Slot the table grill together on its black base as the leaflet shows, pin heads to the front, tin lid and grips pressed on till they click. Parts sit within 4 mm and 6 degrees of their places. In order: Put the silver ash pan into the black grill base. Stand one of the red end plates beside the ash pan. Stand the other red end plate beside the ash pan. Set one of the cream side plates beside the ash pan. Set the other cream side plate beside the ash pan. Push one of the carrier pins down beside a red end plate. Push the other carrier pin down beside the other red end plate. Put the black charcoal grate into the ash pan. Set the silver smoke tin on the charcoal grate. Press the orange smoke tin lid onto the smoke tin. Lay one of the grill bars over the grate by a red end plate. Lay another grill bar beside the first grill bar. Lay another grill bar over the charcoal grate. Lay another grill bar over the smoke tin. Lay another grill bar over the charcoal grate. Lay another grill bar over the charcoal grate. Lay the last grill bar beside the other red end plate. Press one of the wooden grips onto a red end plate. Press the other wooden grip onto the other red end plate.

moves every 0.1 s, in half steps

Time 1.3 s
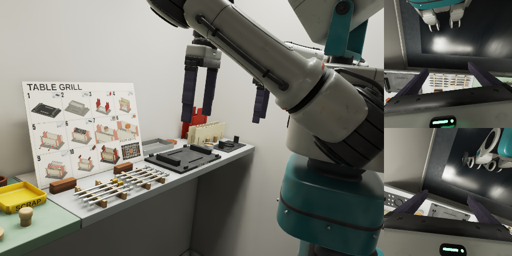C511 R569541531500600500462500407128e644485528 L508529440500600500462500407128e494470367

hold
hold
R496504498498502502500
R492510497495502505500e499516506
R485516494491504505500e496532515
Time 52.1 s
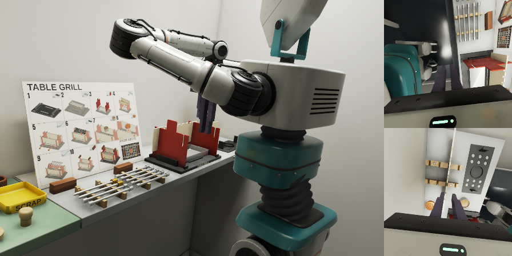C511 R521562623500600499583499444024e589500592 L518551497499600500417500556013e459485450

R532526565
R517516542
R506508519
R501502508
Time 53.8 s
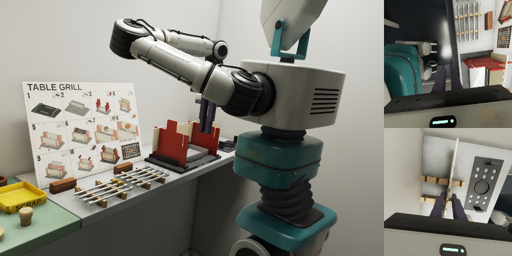C511 R526578633500600500583500444024e590509593 L518551497499600500417500556013e459485450

hold
R500500500500500500476
hold
hold
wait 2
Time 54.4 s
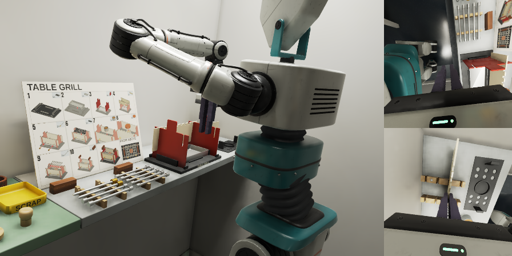C511 R526578633500600501583500444004e590509593 L518551497499600500417500556013e459485450

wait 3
R500486500
R500470500
R500450498
R499440494e498464498
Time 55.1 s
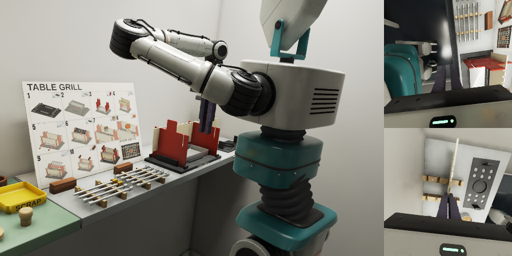C511 R526572633500600500583500444004e590507593 L518551497499600500417500556013e459485450

R500438484
R505434471
R505418457
R506408447
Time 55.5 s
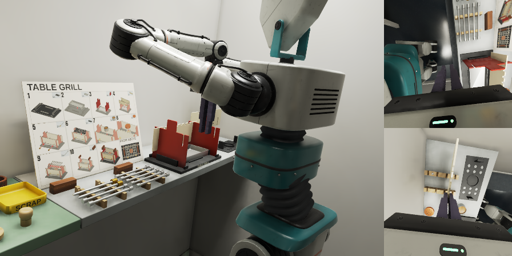C511 R527557626500600501583500444004e594499594 L518551497499600500417500556013e459485450

R503410437
R500416430
R495424424e509462493
R493430418e503462492
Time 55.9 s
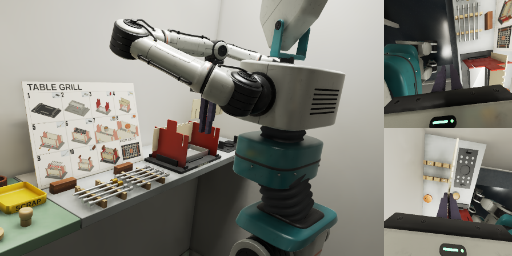C511 R526540611500600501583501444004e598491593 L518551497500600500417500556013e459485450

R491442408e499470492
R491452404e497474490
R492464400e495478491
R496470398e493480491
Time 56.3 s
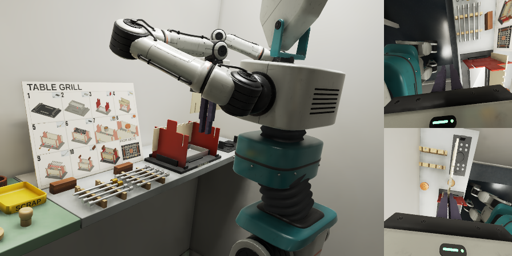C511 R525532590500600501583500444004e597485592 L518551497500600500417500556013e459485450

R498478396e491482491
R498488396e485484490
R494498396e479488488
R490508396e470490485
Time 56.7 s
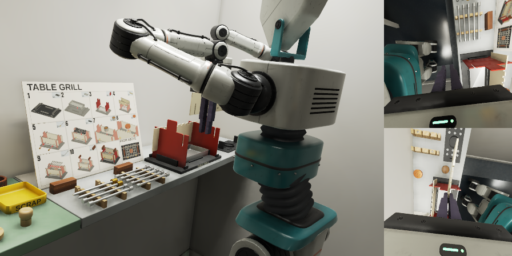C511 R524531567500600501583501444004e594482589 L518551497500600500417500556013e459485450

R484520397e460494483
R477528402e453498479
R473532408e449500476
R472534419e449502474
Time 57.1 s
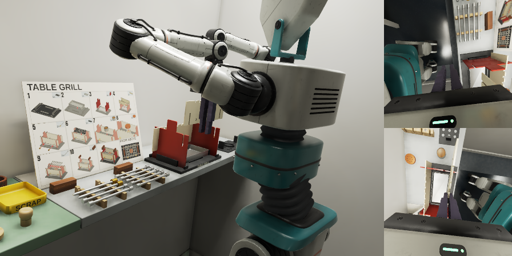C511 R519538547500600501583500444004e585481585 L518551497499600500417500556013e459485450

R479526442
R486514465
R492504483
hold
